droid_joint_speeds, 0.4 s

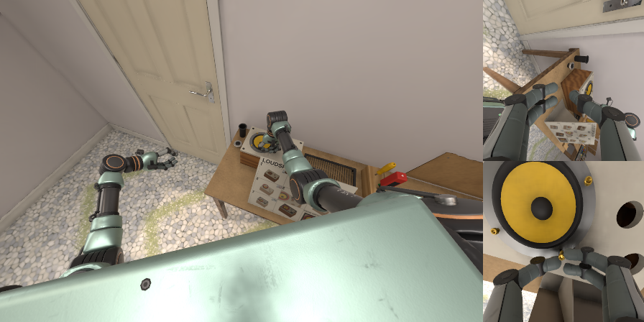R joints 29 3 61 3 -90 100, 572 -265 944, 0 0 -100, -20 -98 0, 2, tips 0 -12 129, 12 8 131, -12 7 130. L joints 12 19 81 66 -70 111, 576 209 1031, 41 -68 -61, 32 -52 79, 17, tips 0 17 145, 12 -16 147, -12 -17 147. Torso joints 924. Base. Camera 120 -14 1670, 50 -11 -86, -21 -98 0

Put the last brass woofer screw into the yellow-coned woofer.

[0.01, 0.00, -0.05, 0.00, 0.05, 0.00, 0.99, 0.000, 0.000, 0.000, 0.000, 0.000, 0.000, 0.000, 0.000, 0.000, 0.00, 0.00, 0.00, 0.00, 0.00, 0.00, 0.87, 0.000, 0.000, 0.000, 0.000, 0.000, 0.000, 0.000, 0.000, 0.000, 0.000, 0.000, 0.000, 0.000]
